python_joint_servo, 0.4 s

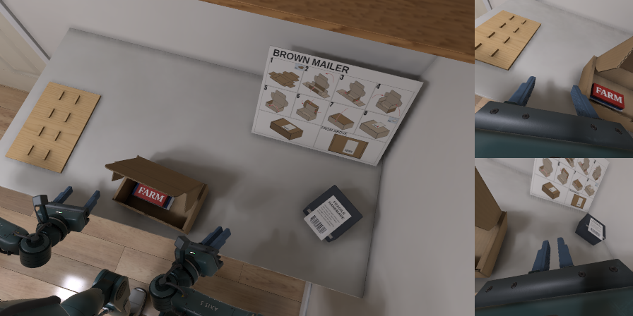R joints 61 50 -107 134 -10 -101 70, 415 -220 933, 85 -27 -46, 6 -81 58, 16. L joints 45 49 -96 137 -11 -101 102, 367 192 900, 78 20 -60, 24 -97 -1, 70. Torso joints 441. Base. Camera 321 -298 1792, 33 13 -93, 39 -92 0
right.servo_j([1.073, 0.871, -1.872, 2.343, -0.171, -1.761, 1.225])
right.gripper.move(0.016)
left.servo_j([0.782, 0.853, -1.676, 2.400, -0.199, -1.760, 1.784])
left.gripper.move(0.070)
torso.move(0.441)
base.move(0.000, 0.000, 0.000)

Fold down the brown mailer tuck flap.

right.servo_j([1.304, 0.867, -1.733, 2.105, 0.427, -1.471, 0.756])
left.servo_j([0.835, 0.925, -1.321, 2.308, 0.440, -1.593, 1.902])
torso.move(0.442)
